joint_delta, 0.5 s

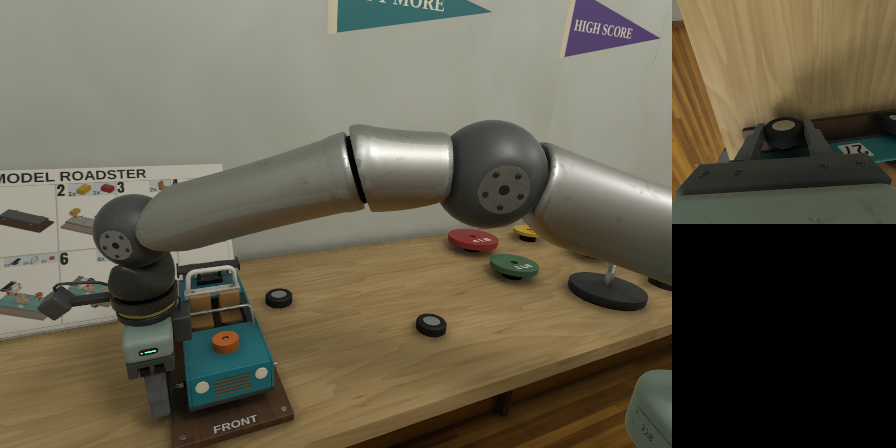R joints -5 66 -6 43 0 70 -26, 764 23 889, 4 -9 -99, 49 -87 10, 54. Torso joints 515. Base. Camera 504 402 1250, 10 -95 -31, -99 -11 3

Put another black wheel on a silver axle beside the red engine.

R501476500547499476497490 B500500500
